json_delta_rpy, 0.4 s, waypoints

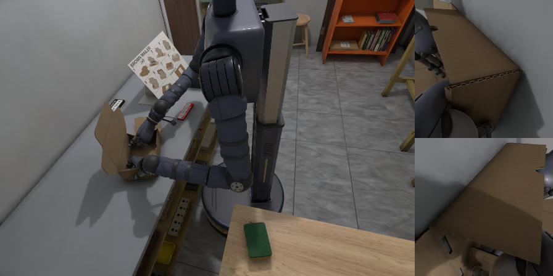R 516 7 785, 81 -2 -58, -4 99 -9, 0, tips 14 31 123, 21 46 124, 4 43 121, -12 47 122, -28 88 110. L 480 206 788, 70 23 -67, -15 97 17, 4, tips 14 -40 121, 20 -59 123, 4 -59 124, -13 -60 122, -27 -62 109. Base. Camera 55 734 1583, 10 -67 -73, -99 -2 -12

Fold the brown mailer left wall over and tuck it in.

{"right": {"position": {"x": -0.9, "y": 0.1, "z": -6.8}, "rotation": {"roll": -0.1, "pitch": -0.5, "yaw": 0.2}, "thumb": {"thumb_x": 0.0, "thumb_y": 19.1, "thumb_z": -7.0}, "index": {"index_x": -1.0, "index_y": -13.0, "index_z": -7.0}, "middle": {"middle_x": 0.6, "middle_y": -3.0, "middle_z": -1.8}, "ring": {"ring_x": 0.0, "ring_y": 0.5, "ring_z": -0.3}, "little": {"little_x": 0.2, "little_y": 1.0, "little_z": 0.0}}, "left": {"position": {"x": 3.6, "y": 0.3, "z": -25.8}, "rotation": {"roll": 4.9, "pitch": 1.9, "yaw": -0.2}, "grip": 0.00, "thumb": {"thumb_x": 4.3, "thumb_y": -25.7, "thumb_z": -11.8}, "index": {"index_x": -0.1, "index_y": 12.2, "index_z": -4.0}, "middle": {"middle_x": 0.0, "middle_y": 7.0, "middle_z": -3.0}, "ring": {"ring_x": 0.0, "ring_y": 1.7, "ring_z": 0.0}, "little": {"little_x": 0.0, "little_y": 1.7, "little_z": 0.0}}}
